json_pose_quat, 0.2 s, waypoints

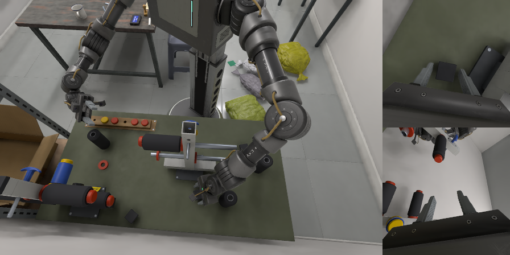R 622 -9 293, 4 92 39, -73 -24 64, 52. L 553 466 31, 27 -20 -94, -59 -81 0, 62. Base. Camera 651 505 884, -35 -29 -89, -64 77 0
{"right": {"position": [0.622, -0.009, 0.293], "rotation": [0.341, -0.205, 0.514, 0.760], "gripper": 0.052}, "left": {"position": [0.553, 0.466, 0.031], "rotation": [0.055, 0.937, -0.303, 0.164], "gripper": 0.062}, "base": [0.000, 0.000, 0.000]}

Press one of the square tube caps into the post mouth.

{"left": {"gripper": 0.022}}
